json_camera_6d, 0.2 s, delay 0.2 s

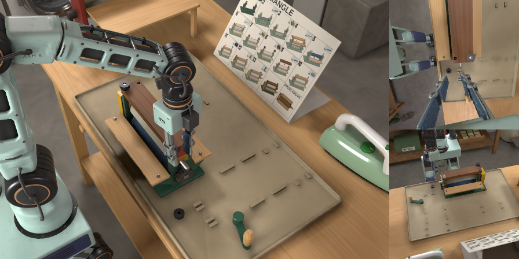R -35 56 1131, 1 66 75, 71 -53 46, 37. Base. Camera 1112, 0 -66 -75
{"arm": {"position": [-0.035, 0.056, 1.131], "rotation": [-0.702, -0.530, 0.476, 0.712, -0.531, 0.459], "gripper": 0.037}, "base": [0.000, 0.000, 0.000]}

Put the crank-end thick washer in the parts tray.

{"arm": {"position": [-0.024, -0.010, 1.154], "rotation": [-0.577, -0.608, 0.545, 0.817, -0.433, 0.382], "gripper": 0.037}, "base": [0.000, 0.000, 0.000]}
